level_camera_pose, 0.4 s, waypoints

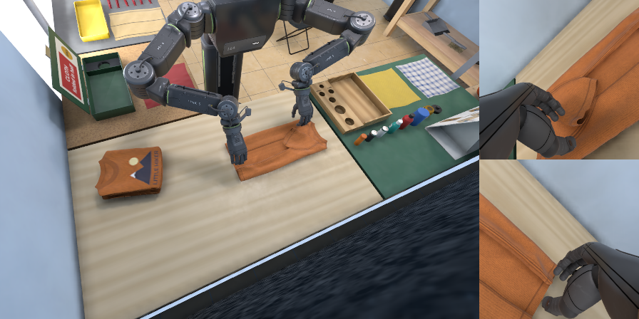R 59 749 425, -2 100 3, 41 4 -91, 33, tips 13 17 104, 18 62 105, 4 62 105, -10 62 102, -24 63 92. L 309 750 614, -2 100 4, -42 -5 91, 32, tips 13 -17 104, 18 -62 105, 4 -62 105, -10 -62 102, -23 -64 92. Base. Camera 819, 7 88 48, 100 -8 0
R515687356498600503541504409033t500500500i500500500m500500500r500500500l500500500 L577687404498600504458495591032t500500500i500500500m500500500r500500500l500500500 B500500500

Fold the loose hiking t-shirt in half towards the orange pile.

R514680357500600500541500409033t500499500m500501500 L579681401500600500458500591032l500501500
